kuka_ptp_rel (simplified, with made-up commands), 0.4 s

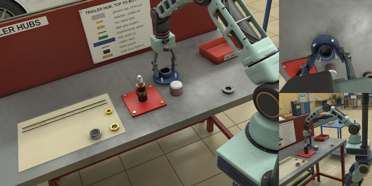R joints 6 46 -3 79 3 54 5, 616 -79 902, 1 0 -100, -25 -97 0, 78. Torso joints 358. Base. Camera -215 567 1619, 68 -39 -62, -59 -80 -13

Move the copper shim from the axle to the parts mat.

PTP_REL {A1 -2.15, A2 -6.85, A3 -0.22, A4 -0.57, A5 -0.43, A6 7.41, A7 2.24}
GRIP(55.0)
